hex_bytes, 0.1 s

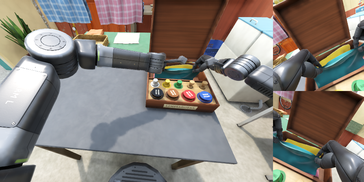R 317 377 470, -24 91 34, 9 -33 94, 0, tips 16 42 124, 16 58 125, 7 45 62, -10 43 56, -22 42 51. L 147 376 489, 30 91 28, -10 32 -94, 0, tips 15 -38 125, 16 -52 126, 6 -45 63, -10 -43 56, -22 -42 51. Base. Head 5 42. Camera 1287, -1 76 65, 100 1 0

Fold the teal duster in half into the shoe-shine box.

7E484485C7E07F67F1FFF8008008008008008008008008008008008008008008007EC7BA85E81F80A807FFF800800800800800800800800800800800800800800800800800800800800
